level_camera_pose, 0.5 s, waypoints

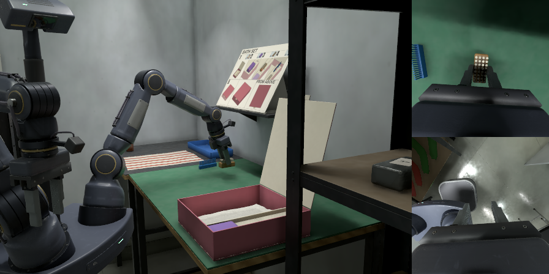R -321 267 657, 0 100 0, -29 0 -96, 51. L 78 389 1515, 27 95 14, 46 0 -89, 31. Base. Camera 1262, 0 18 98, 100 3 0
R420567414500600500471500404051 L520597629527595514546500411031 B500500500

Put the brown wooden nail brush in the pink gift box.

L522587584525596512544500410025
